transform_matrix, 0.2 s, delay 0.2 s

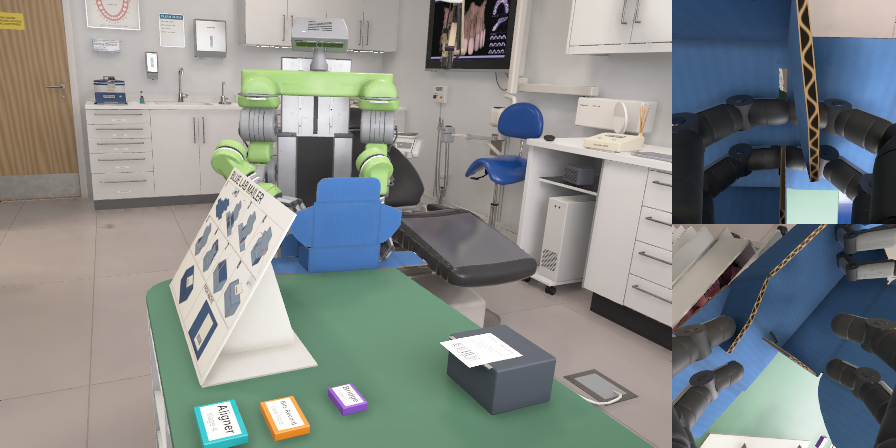R 571 -106 820, 30 64 -71, 20 68 70, 63, tips 18 -39 140, 18 39 140, -18 39 140, -18 -39 140. L 575 97 742, 2 0 -100, -14 99 -1, 0, tips 18 8 127, 18 -3 127, -18 -7 128, -18 7 128. Base. Camera 1882 -157 1216, -96 12 -27, 11 99 3
right matrix: -0.933 0.200 0.300 0.571 0.352 0.685 0.638 -0.106 -0.078 0.701 -0.709 0.820; gripper: 0.063; thumb: 0.018 -0.039 0.140; index: 0.018 0.039 0.140; middle: -0.018 0.039 0.140; ring: -0.018 -0.039 0.140
left matrix: -0.990 -0.140 0.022 0.575 -0.140 0.990 -0.003 0.097 -0.021 -0.006 -1.000 0.742; gripper: 0.000; thumb: 0.018 0.008 0.127; index: 0.018 -0.003 0.127; middle: -0.018 -0.007 0.128; ring: -0.018 0.007 0.128
base: 0.000 0.000 0.000

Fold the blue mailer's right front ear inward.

right matrix: -0.948 -0.250 0.197 0.586 -0.054 0.734 0.677 -0.068 -0.314 0.631 -0.709 0.824; gripper: 0.062; thumb: 0.018 -0.038 0.140; index: 0.018 0.040 0.140
left matrix: -0.990 -0.139 0.001 0.574 -0.139 0.990 -0.002 0.097 0.000 -0.002 -1.000 0.726; thumb: 0.018 0.005 0.127; index: 0.018 0.001 0.125; middle: -0.018 0.001 0.126; ring: -0.018 -0.001 0.126
